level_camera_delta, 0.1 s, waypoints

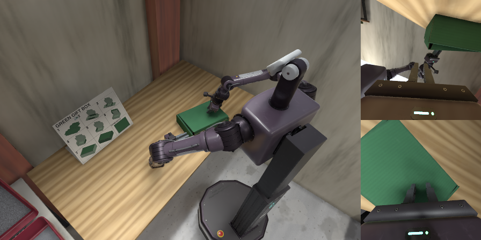R 209 1186 1074, -29 93 22, 17 -18 97, 26. L 50 1157 835, 86 0 51, -50 8 86, 13. Base. Camera 2073, 1 77 64, 100 -1 0

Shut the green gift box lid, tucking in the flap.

R500508498506500503499 L501500500500500500500 B500500500
